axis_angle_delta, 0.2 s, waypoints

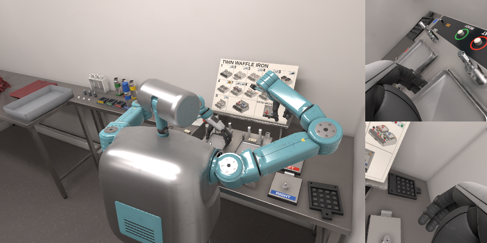R 491 -338 293, 0 0 -100, 77 -64 0, 31, tips 15 24 124, 21 70 125, 4 70 125. L 482 -50 102, 0 -1 -100, 5 100 -1, 96, tips 15 11 123, 24 -102 125, 6 -102 125. Base. Camera -520 -411 909, 74 41 -54, 43 -90 -9

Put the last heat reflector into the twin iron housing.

right position: -0.1 0.0 0.0; gripper: 3.1; thumb: 0.0 -0.1 0.0; index: 0.0 0.0 0.0; middle: 0.0 0.0 0.0
left position: 0.0 0.0 0.2; rotation: 0.42 -0.58 0.70 0.8; thumb: 0.0 0.0 0.0; index: 0.0 0.0 0.0; middle: 0.0 -0.2 0.0
base: 0.0 0.0 0.0
